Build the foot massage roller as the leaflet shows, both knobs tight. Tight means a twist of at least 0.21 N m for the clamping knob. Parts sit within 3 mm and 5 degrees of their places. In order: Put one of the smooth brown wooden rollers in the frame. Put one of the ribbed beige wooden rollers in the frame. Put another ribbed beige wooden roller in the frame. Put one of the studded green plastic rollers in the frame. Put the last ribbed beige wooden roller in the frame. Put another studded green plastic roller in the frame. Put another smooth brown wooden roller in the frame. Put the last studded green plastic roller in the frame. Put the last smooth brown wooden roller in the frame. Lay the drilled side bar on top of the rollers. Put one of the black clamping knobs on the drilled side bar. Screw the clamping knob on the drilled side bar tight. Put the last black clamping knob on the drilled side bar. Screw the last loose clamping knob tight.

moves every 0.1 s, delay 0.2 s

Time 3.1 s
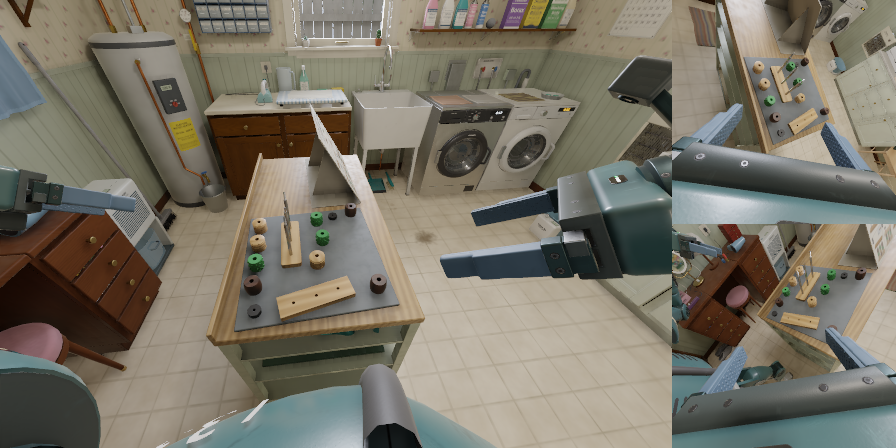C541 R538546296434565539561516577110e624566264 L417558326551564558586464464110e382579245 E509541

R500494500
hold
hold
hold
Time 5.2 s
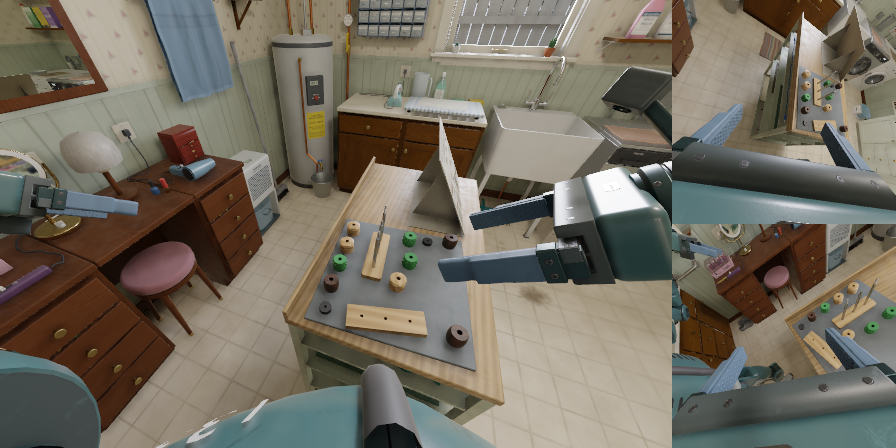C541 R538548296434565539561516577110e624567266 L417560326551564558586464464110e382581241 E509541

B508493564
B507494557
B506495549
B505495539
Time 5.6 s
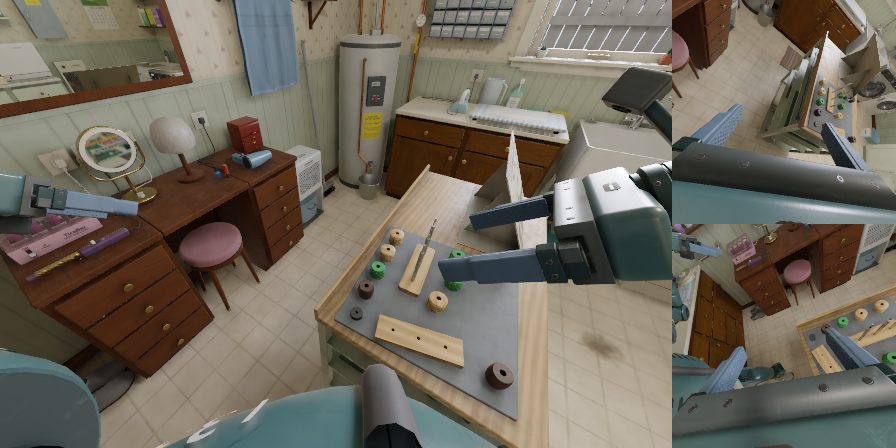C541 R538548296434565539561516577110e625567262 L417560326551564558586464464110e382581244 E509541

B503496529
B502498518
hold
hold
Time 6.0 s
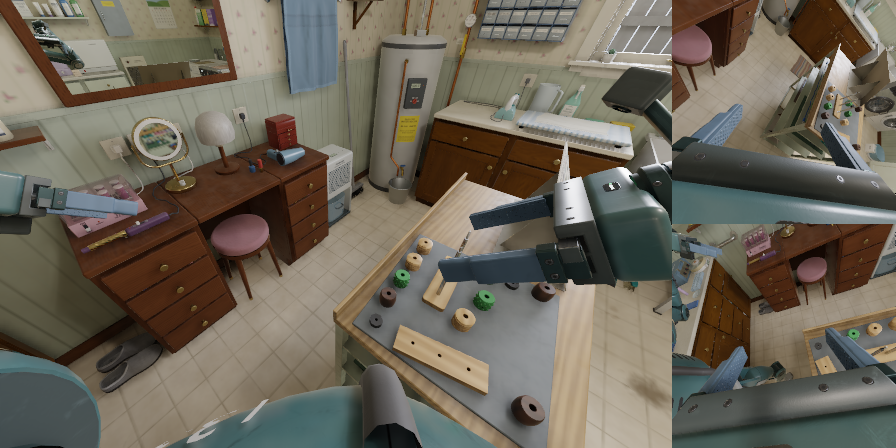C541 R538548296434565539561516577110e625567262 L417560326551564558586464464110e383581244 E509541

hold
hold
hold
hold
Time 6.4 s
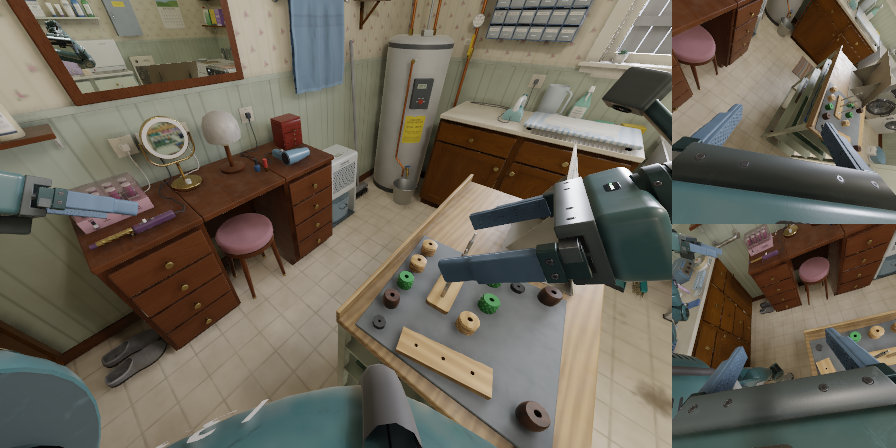C541 R538548296434564539561516577110e625567262 L417560326551564558586464464110e382580244 E509541

E492501
E468503
E435505
E402508
E383509
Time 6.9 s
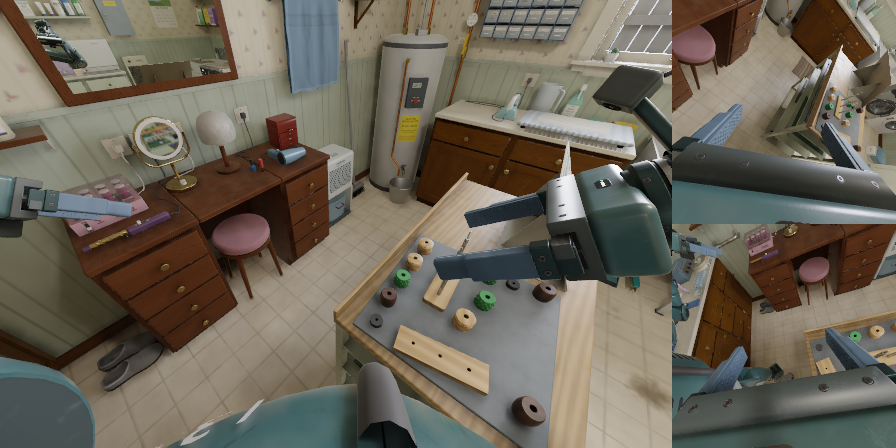C541 R536548297433565536559516579110e623567267 L413560323549564560587464467110e382580240 E507541

E381509
E398508
E431506
hold
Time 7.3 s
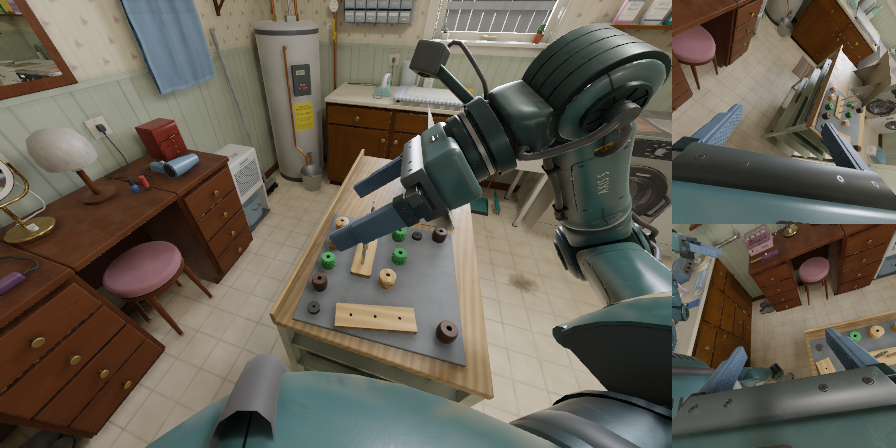C543 R503547304424565504519516597110e595566315 L382559274518564575593464508110e389580186 E481543

hold
hold
hold
hold
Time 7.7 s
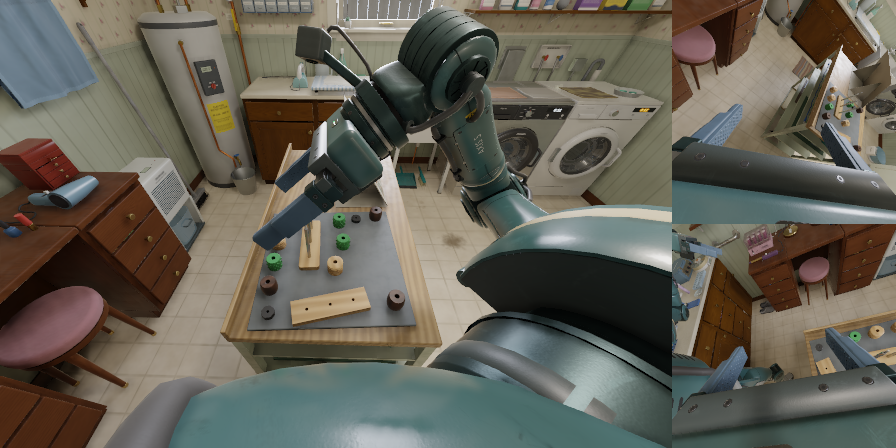C544 R485547302425565486495516599110e572566334 L374559244500564577589464530110e402579160 E468544

hold
R497511504501501499497
R494523509501502497500
R490535514502504496494
R488543517503505495487
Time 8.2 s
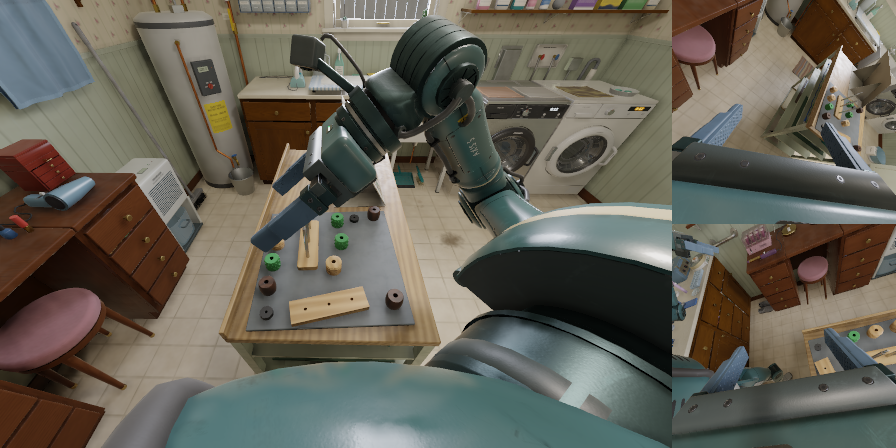C544 R484550303426566487496515599107e572566334 L374559244500564577589464530110e403579160 E468544

R487547518503505495500
R487547518503505495494
R487547518502506495500
R487547518502506494494
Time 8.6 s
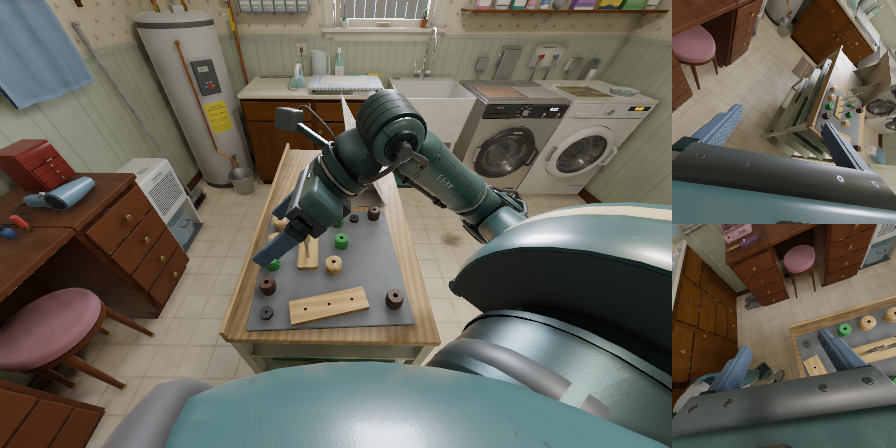C544 R478571311430572495504511599088e575575328 L374559244500564577589464530110e403579160 E468544

R488547519503505494500
R488547518502505495493
R488547518502505494500
R487547518502505494494
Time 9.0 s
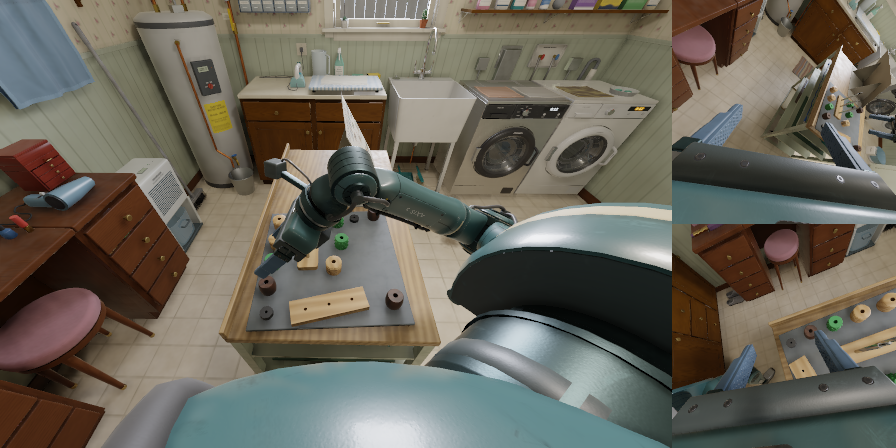C544 R473591319436577502513508599075e574582324 L374559244500564577589464530110e403579160 E468544

R487547518502505494500
R487547518502506495494
R488546518502506495500
R489543517502505495500
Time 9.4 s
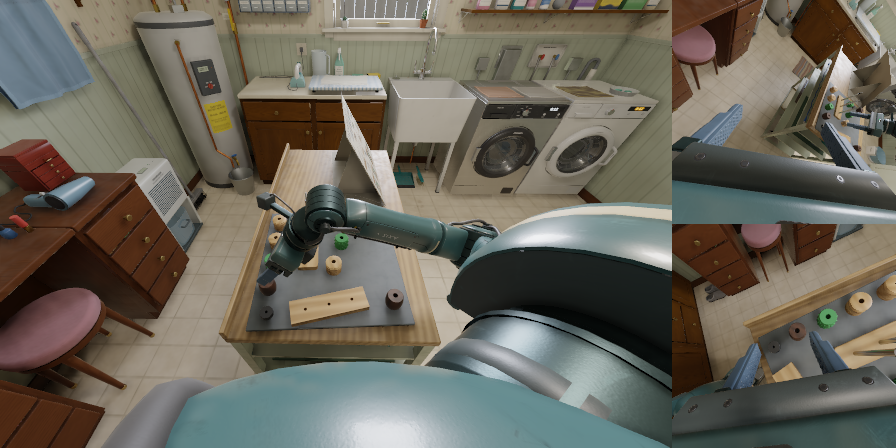C544 R467612326444582509521503598062e569589321 L374559244500564577589464530110e403579160 E468544

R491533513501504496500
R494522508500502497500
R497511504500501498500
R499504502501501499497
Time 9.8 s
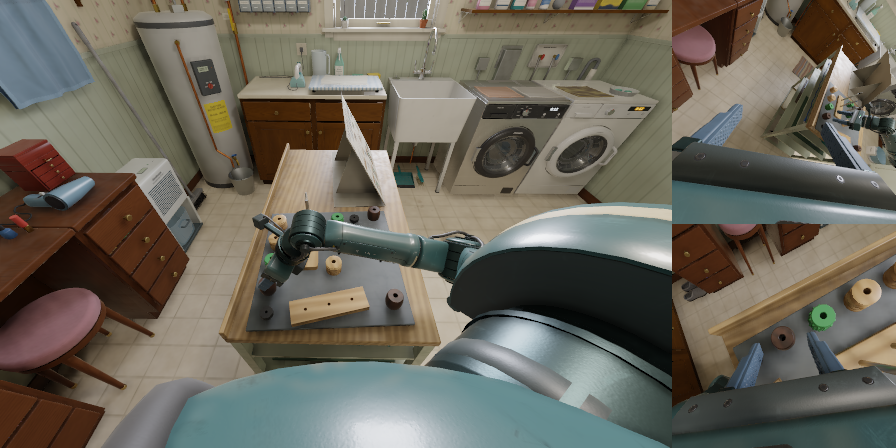C544 R463626332450586513526501596063e564593319 L374559244500564577589464530110e403579160 E468544

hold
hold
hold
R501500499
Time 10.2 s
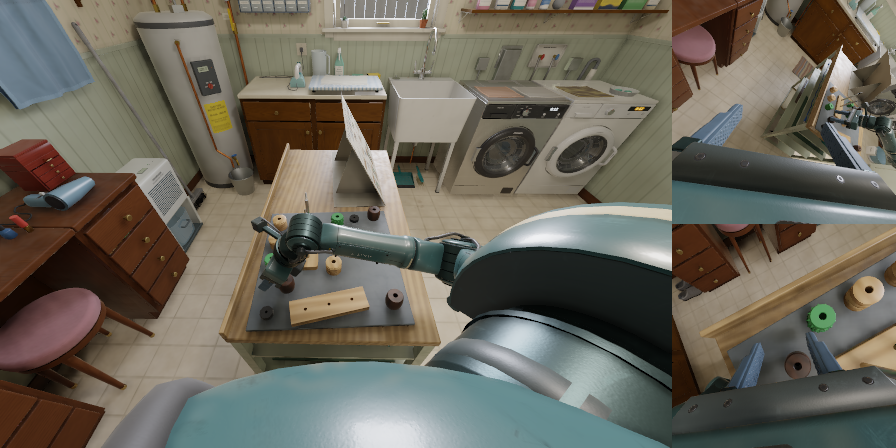C544 R462628333451586514527499596060e563593319 L374559244500564577589464530110e403579160 E468544

R504501498
R507501497
R508501496
R507501497
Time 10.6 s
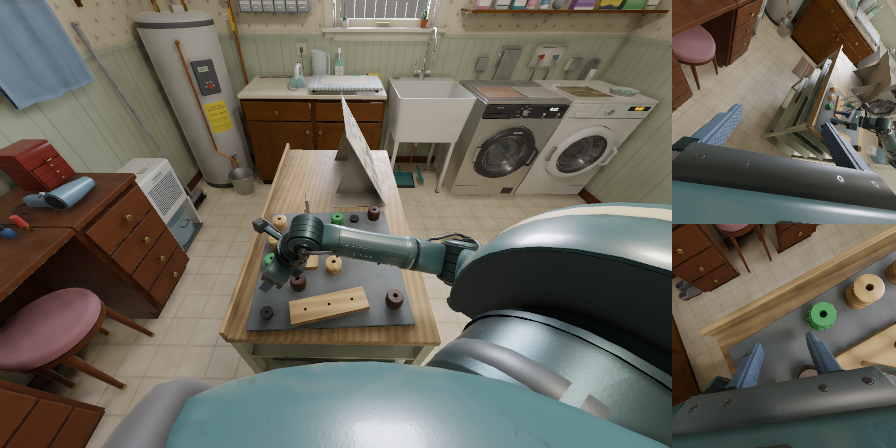C544 R464628332451586514527500596060e564593318 L374559244500564577589464530110e403579160 E468544

R504500498
R502500499
hold
hold
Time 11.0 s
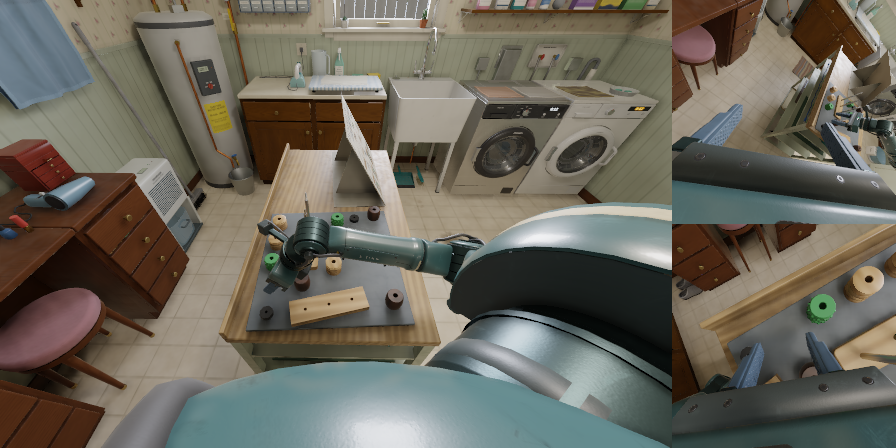C544 R466628331451586514527500596060e567593318 L374559244500564577589464530110e403579160 E468544

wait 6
R510500501500502500500
R521500502500504500500
R533500504500506500500
R538500505500508501500
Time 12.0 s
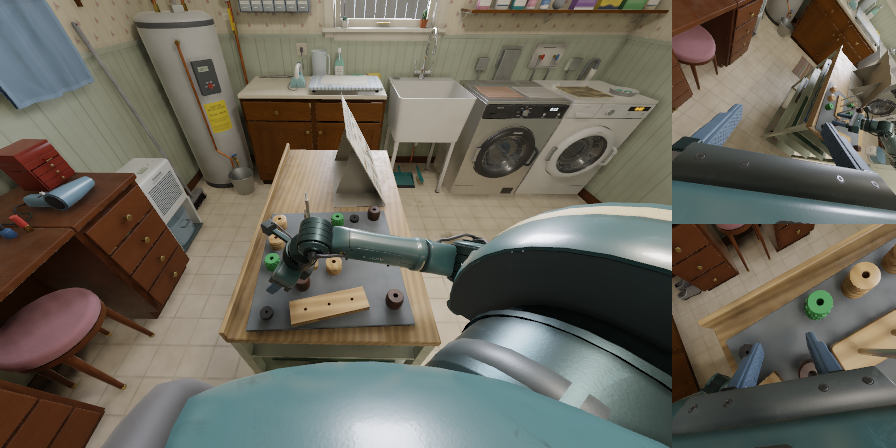C544 R469628331451586515529500596060e569592318 L374559244500564577589464530110e403579160 E468544

R532500503500507501500
R522500502500504500500
R511500501500502499500
R504500501
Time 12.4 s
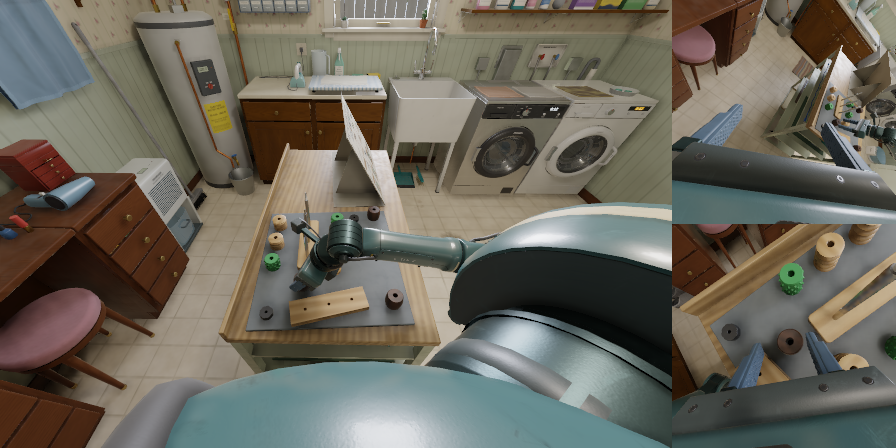C544 R483628332452585520538500592060e582588315 L374559244500564577589464530110e402579160 E468544

hold
hold
hold
R498508501
R495516503
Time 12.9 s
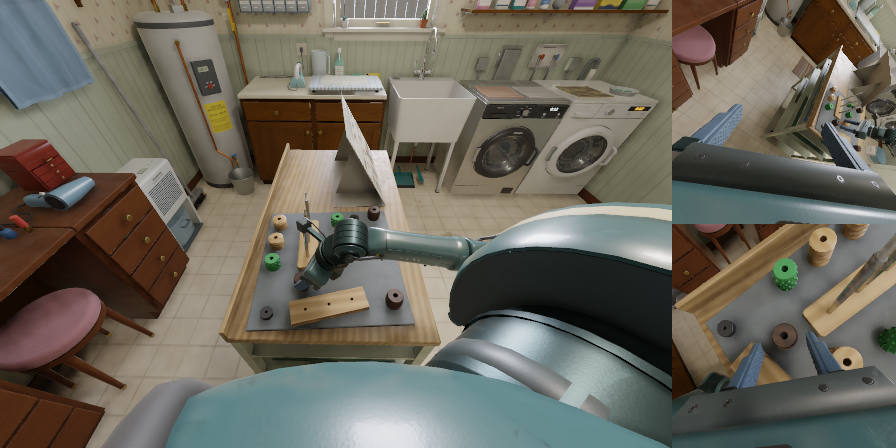C544 R485628333453586521539500592060e585587314 L374559244500564577589464530110e403579160 E468544

R493519504
R493519504500500501494
R494517503
R495513502
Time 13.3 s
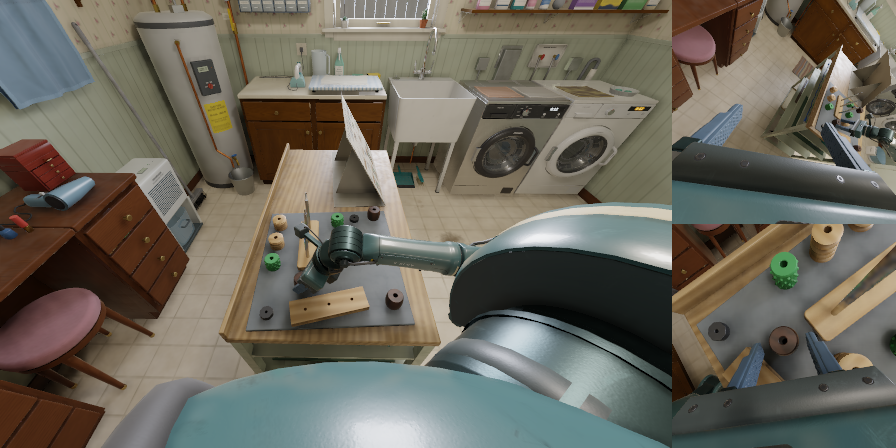C544 R483634334453586520539500592059e583589313 L374559244500564577589464530110e403579160 E468544

R498507502
hold
R500500500
R500500500500500500482
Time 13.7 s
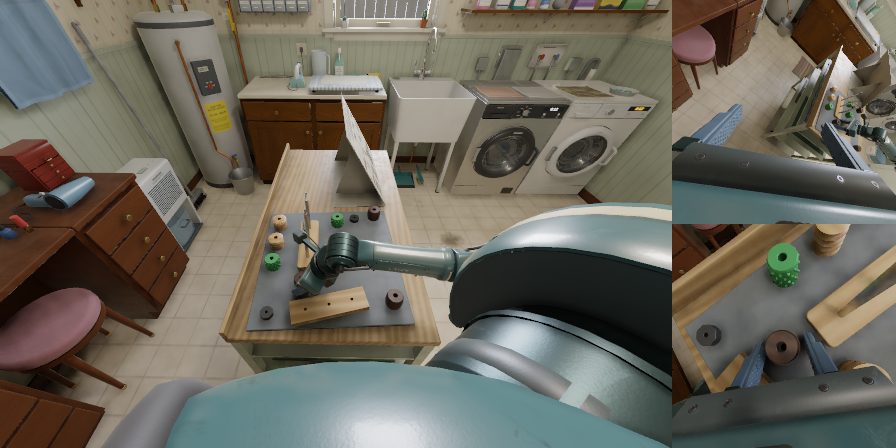C544 R481639335452586520539500592054e581591312 L374559244500564577589464530110e403579160 E468544

hold
hold
hold
hold
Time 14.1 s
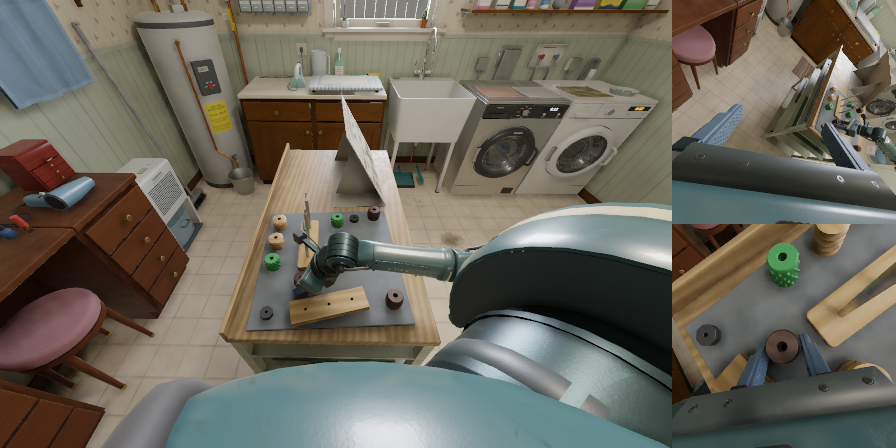C544 R481639335452586520539500592042e581591312 L374559244500564577589464530110e403579160 E468544

hold
R502489500
R506477501
R513466505500498500500
R520462510500495500500
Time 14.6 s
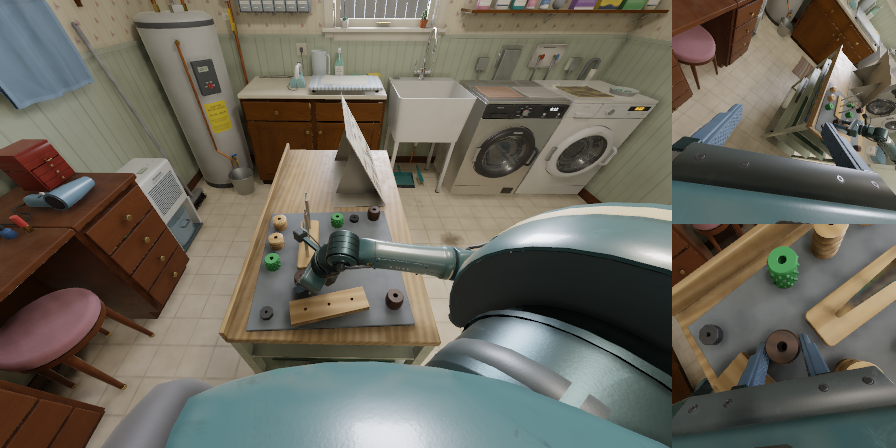C544 R482636335452585521539500592042e582591312 L374559244500564577589464530110e403579160 E468544

R526464517500492500500
R529468523499490500500
R524470528499488500500
R517469533500487500500
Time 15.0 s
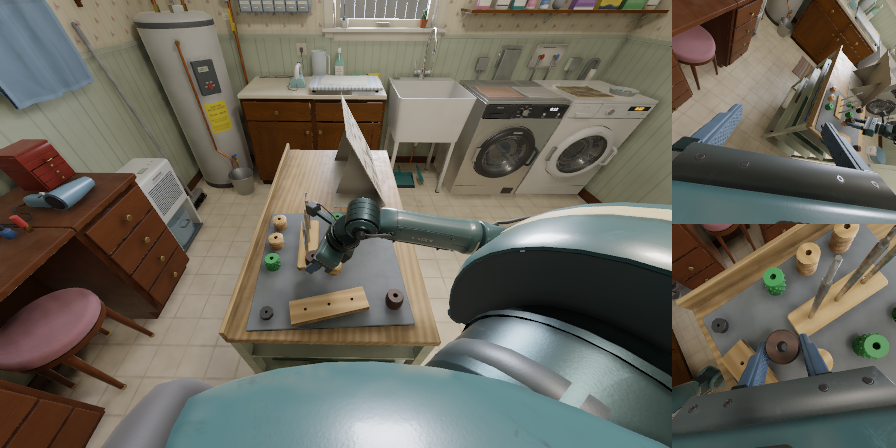C544 R493619342451586515529500596042e593576317 L374559244500564577589464530110e403579160 E468544

R507469536500488500500
R500470537500489499500
R493472537500490500500
R490474536500492500500
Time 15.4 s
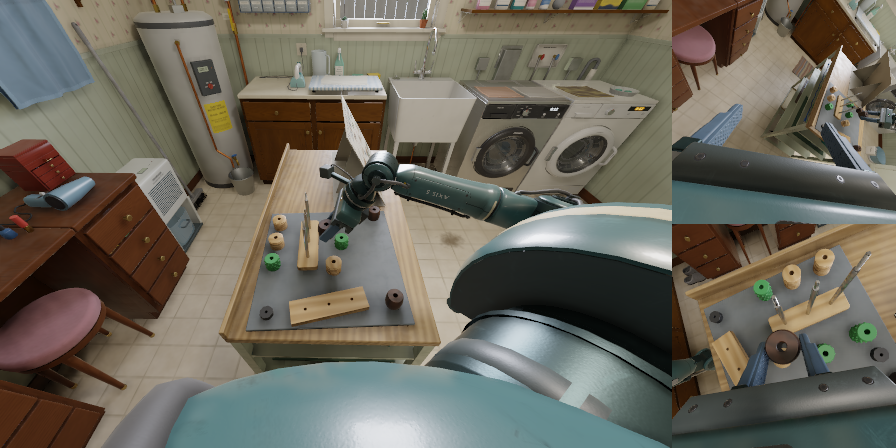C544 R496606357449586506512500599042e592569322 L374559244500564577589464530110e403579160 E468544

R491480527500494500500
R493487518501496500500
R497494510
R499497504
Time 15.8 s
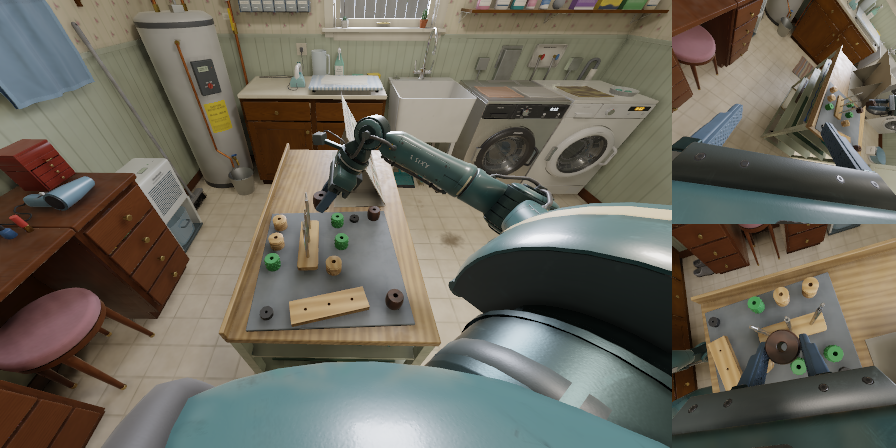C544 R493598368448586500502501600042e583569328 L374559244500564577589464530110e403579160 E468544

hold
hold
hold
hold
hold
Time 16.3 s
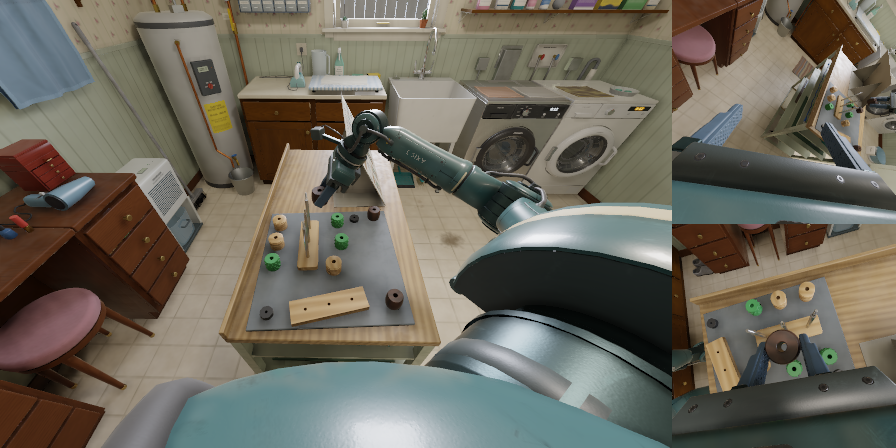C544 R492597370448586501501500600042e581568329 L374559244500564577589464530110e403579160 E468544

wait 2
R492504501
R483507501
R477510500
R476512500
R483512500
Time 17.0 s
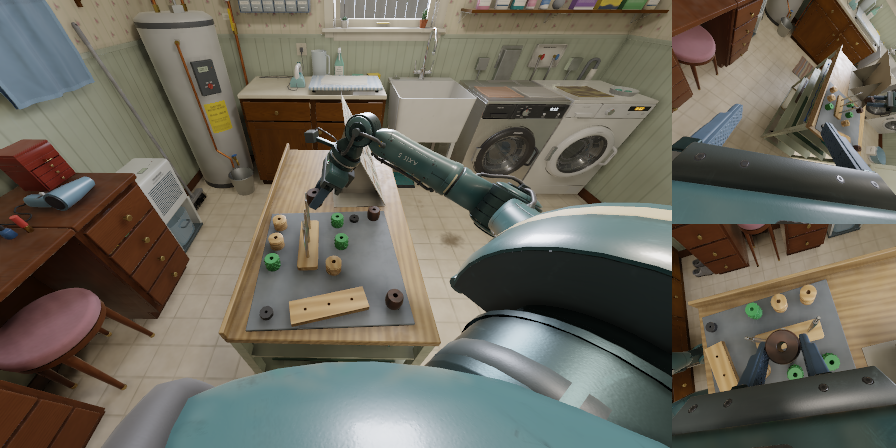C544 R488599370448586501501500600042e578570330 L374559244500564577589464530110e403579160 E468544

R492512500
R499512500
R500511500
R500509500
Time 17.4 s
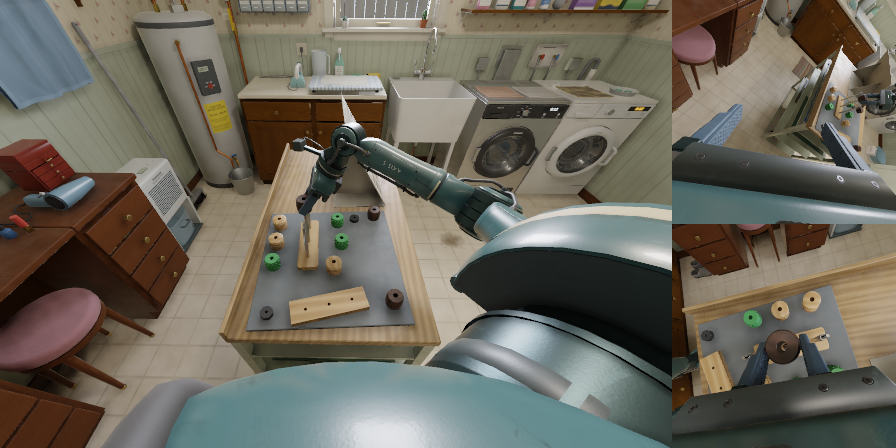C544 R482605370448586501502500600042e572573330 L374559244500564577589464530110e403579160 E468544

R500507500
R500505500
hold
hold
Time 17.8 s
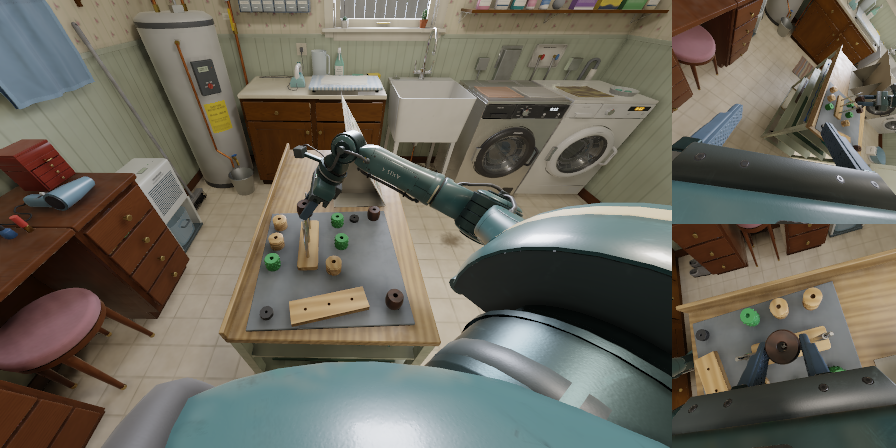C544 R482608370448586501502500600042e572574330 L374559244500564577589464530110e403579160 E468544

hold
R500510500
R500521500
R500533500
R500538500
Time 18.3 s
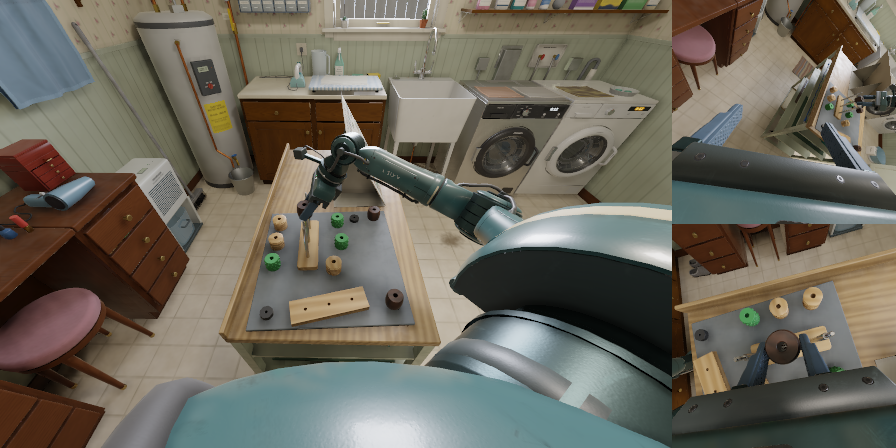C544 R482609370448586501502500600042e572574330 L374559244500564577589464530110e403579160 E468544

R501541500
R501540500
R500531500
R500521501
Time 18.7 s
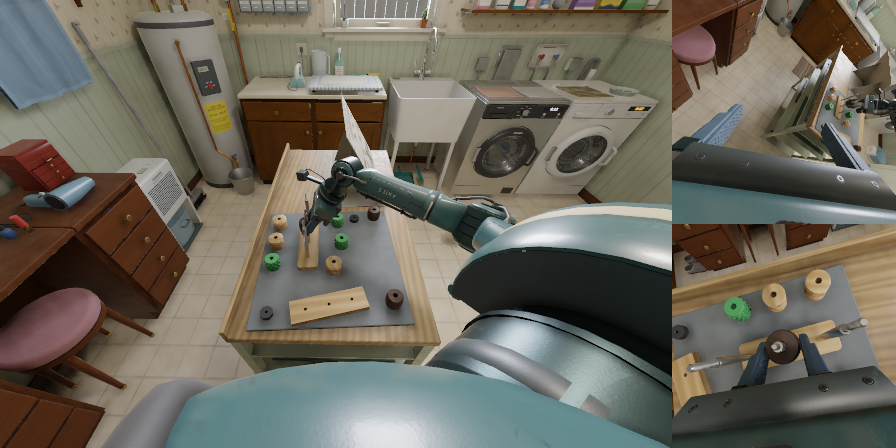C544 R482625370448586501502500600042e572580327 L374559244500564577589464530110e403579160 E468544

R500511500
R500505500500500499510
R500501500500500500508
R500500500500500500500
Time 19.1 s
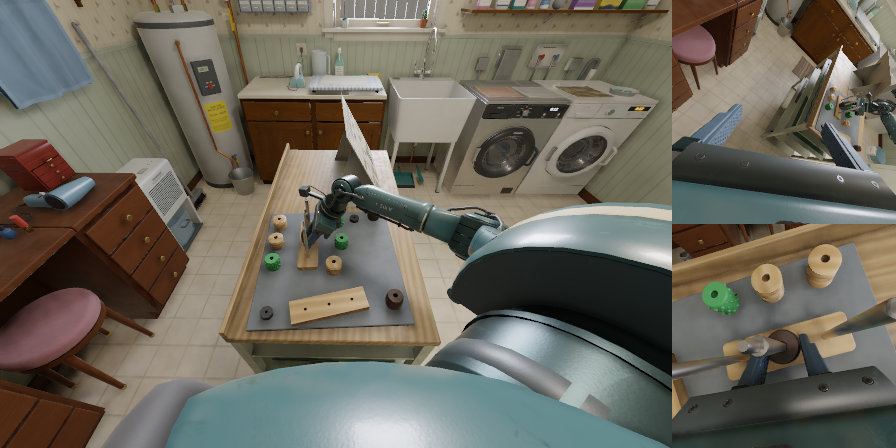C544 R482635370448586501502500600043e570583325 L374559244500564577589464530110e403579160 E468544

hold
hold
hold
R504490500
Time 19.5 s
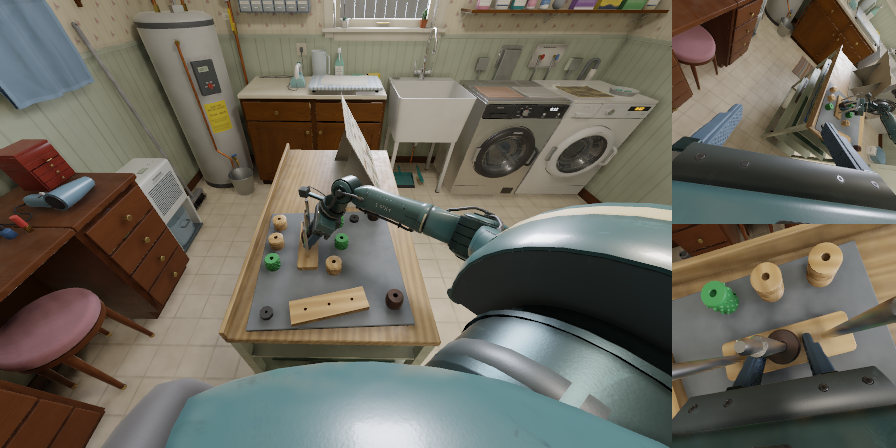C544 R482635370449586501502500600050e570583325 L374559244500564577589464530110e403579160 E468544

R509480500
R510473500
R509471500500502500500
R507470501500508501500
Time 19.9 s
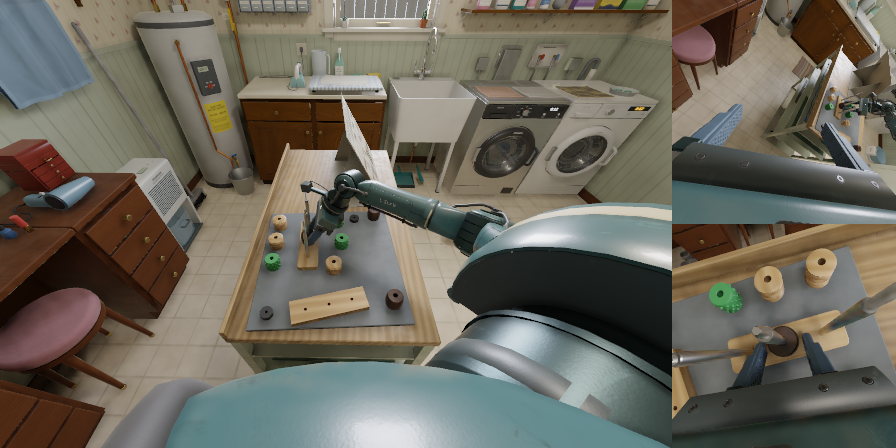C544 R485628370449586501502500600050e574580326 L374559244500564577589464530110e403579160 E468544

R505470502500514501500e512494499
R503469502500518501500
R500471502500519501503
R496474501500518501500
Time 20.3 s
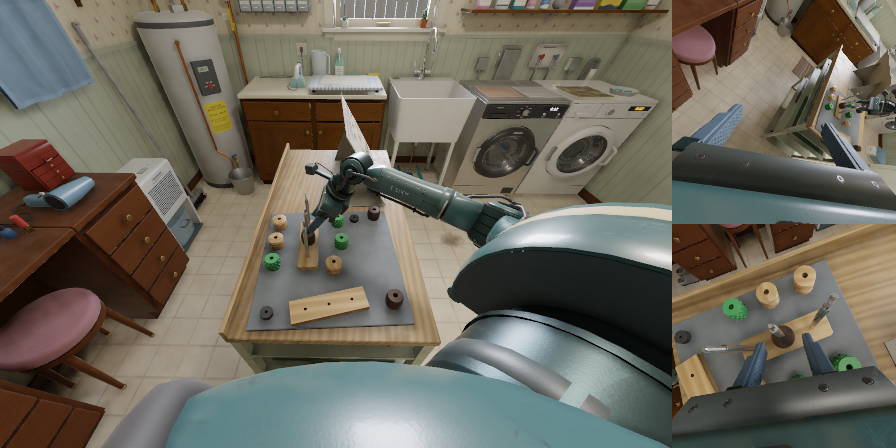C544 R487615371449585511520500598050e579576326 L374559244500564577589464530110e402579160 E468544

R492478500500518501500
R487482499500518501500
R482487497500518501500
R477490496500518501500
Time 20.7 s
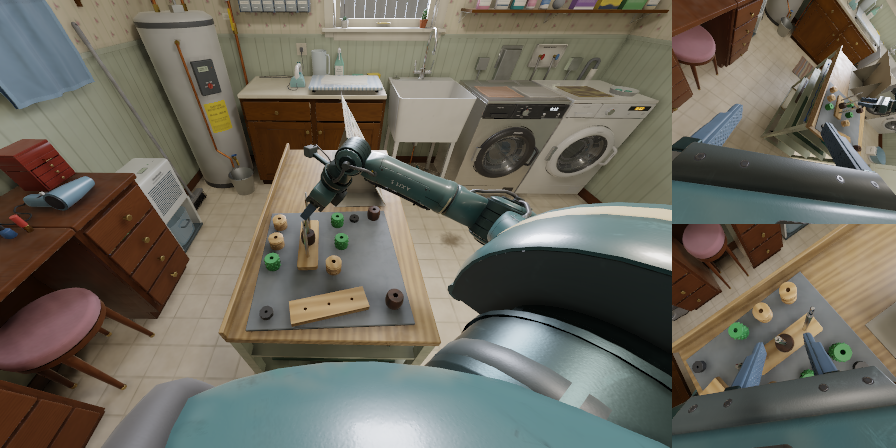C544 R485606371452585523543500590053e578575327 L374559244500564577589464530110e402579160 E468544

R473492495501518502503
R472496495501519501500
R473500494501519501500
R476503495501518501500
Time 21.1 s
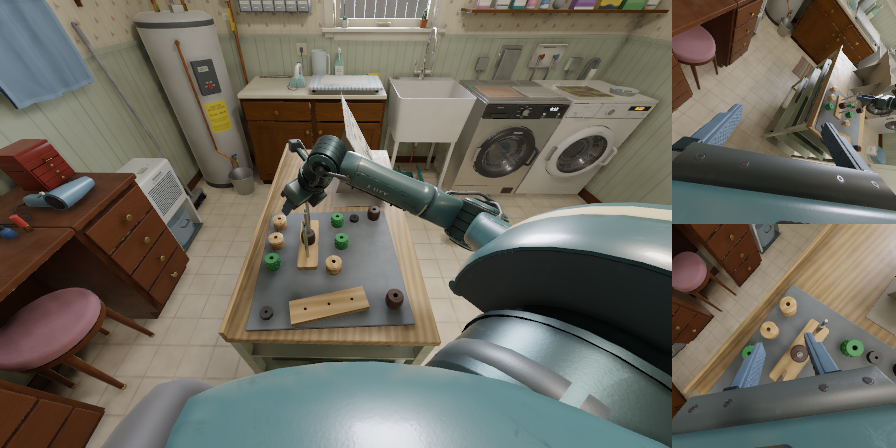C544 R475602369458584536565500576056e568578329 L374559244500564577589464530110e402579160 E468544

R480507496500518501500
R483510497500518501500
R485513497501518500503e474504497
R487517497501518500500e477500499
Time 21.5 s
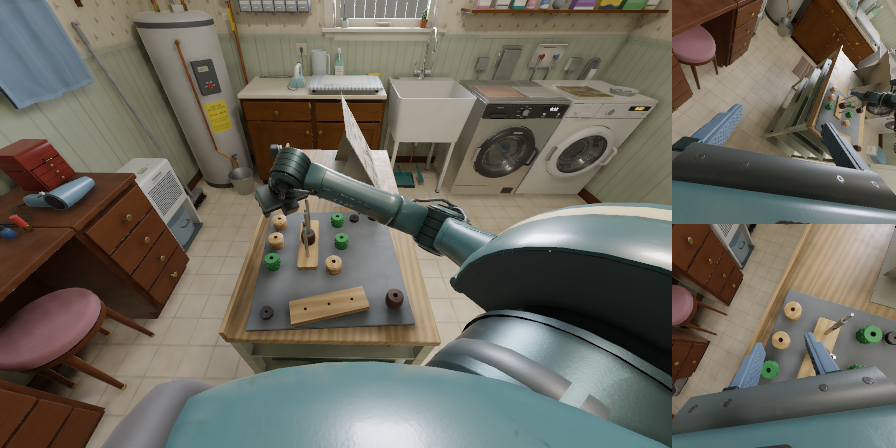C544 R464604367470583548585500552056e551582329 L374559244500564577589464530110e402579160 E468544

R489520497501518501500e480498500
R492523498501518501500e482497500
R494526499501518500500e482495501
R497530500501518500500e482494501
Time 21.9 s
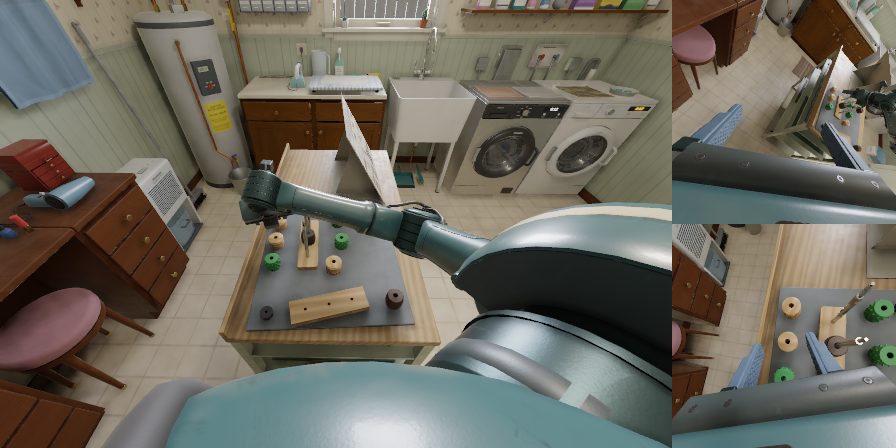C544 R459613366484582555596500527059e541582328 L374559244500564577589464530110e403579160 E468544

R498531499501517501500e483495500
R500525500501513501500e487495500
R501518500500509500500e491495501
R500509500500505500500e494495502
